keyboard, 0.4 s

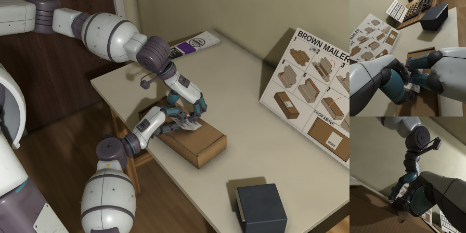R -50 861 917, 69 54 48, 45 -84 30, 9, tips 21 42 153, 29 71 154, 5 72 153. L -28 876 966, -12 98 13, -96 -15 23, 40, tips 21 -27 153, 30 -86 154, 6 -89 154. Base. Camera 1762, -5 67 74, 100 7 0

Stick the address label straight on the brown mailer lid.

R> a6 r2 s5 x9 thumb -1 2 0 L> z10 index -1 -3 0
